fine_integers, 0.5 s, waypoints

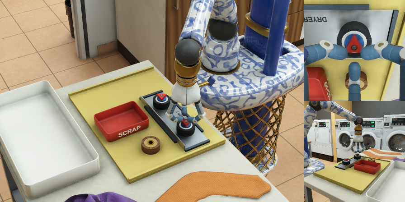R 436 280 74, -1 -1 -100, 56 83 -1, 20, tips 0 -19 132, 16 9 132, -14 9 133. Camera 1166 1216 1107, -42 -65 -63, -84 55 0
43633,28011,7438,-9156,-30002,179,2013,0,-1933,13227,1593,909,13245,-1415,851,13257

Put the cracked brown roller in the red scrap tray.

53677,27637,9337,-11739,-29066,154,7143,0,-4363,14610,3797,2257,14669,-3804,2234,14653
